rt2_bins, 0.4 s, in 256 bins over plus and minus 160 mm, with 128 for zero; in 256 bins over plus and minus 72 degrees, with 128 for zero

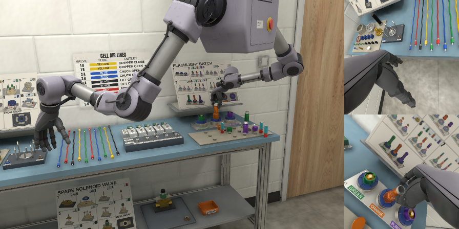R 346 -474 983, 0 1 -100, 91 -41 0, 10, tips 15 29 124, 22 64 125, 5 45 63, -12 42 56, -28 39 51. L 492 451 1021, -37 -5 -93, -93 -7 37, 96, tips 15 12 123, 26 -105 124, 5 -106 125, -16 -106 122, -40 -102 103. Base. Camera -441 945 1402, 60 -75 -28, -79 -62 -3

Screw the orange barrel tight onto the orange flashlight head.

0 128 128 129 128 128 104 255 128 128 128 128 128 128 128 128 128 128 128 128 128 128 128 128 128 128 128 128 128 0 128 128 128 128 128 128 128 128 128 128 128 128 128 128 128 128 128 128
